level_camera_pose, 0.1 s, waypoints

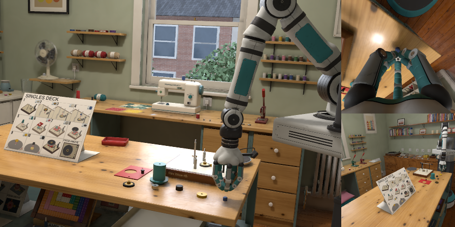R 224 485 1302, 0 100 0, -64 0 -76, 11, tips 0 -13 146, 12 -4 145, 8 11 146, -9 11 146, -13 -5 145. Base. Camera 538, 1 17 98, 100 -5 0
R556621575500600500436500424011t500500500i500500500m500500500r500500500l500500500 B500500500

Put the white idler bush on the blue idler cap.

R556628575500600500436501424000t500511494i489502494m492488492r507488492l509505495 B500499500
